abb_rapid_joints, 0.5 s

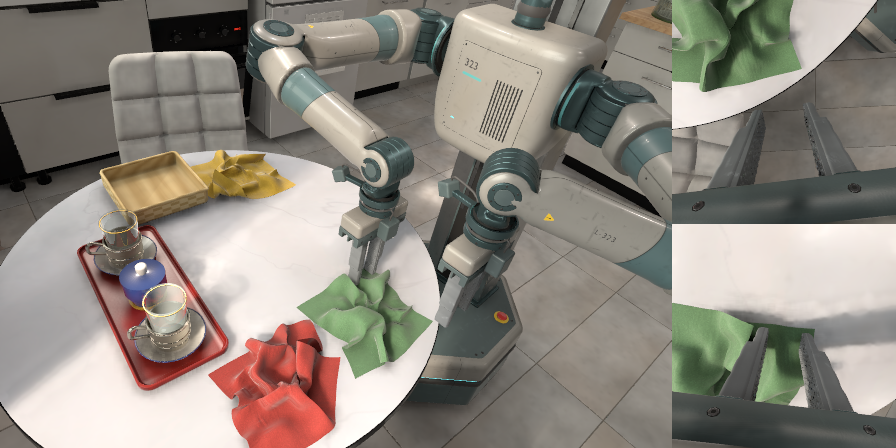R joints 94 9 -101 100 -88 80 1, 531 55 753, 0 -1 -100, -100 0 0, 36. L joints 87 50 -79 117 92 -98 -23, 536 253 833, 0 0 -100, -100 0 0, 44. Torso joints 537. Camera 1058 428 1409, -58 -50 -64, -72 69 11
T_ROB_R: MoveAbsJ [93.9,9.2,-100.7,100.4,-88.3,79.6,0.9], vmax, fine, tool0;
T_ROB_R: g_MoveTo 35.7;
T_ROB_L: MoveAbsJ [87.0,49.8,-79.1,116.8,92.0,-98.3,-23.2], vmax, fine, tool0;
T_ROB_L: g_MoveTo 43.8;
Set_torso [537.2];

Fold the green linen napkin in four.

T_ROB_R: MoveAbsJ [93.7,9.2,-100.8,100.4,-88.5,79.5,1.0], vmax, fine, tool0;
T_ROB_L: MoveAbsJ [87.0,49.9,-79.1,116.9,92.0,-98.2,-23.2], vmax, fine, tool0;
T_ROB_L: g_MoveTo 36.3;
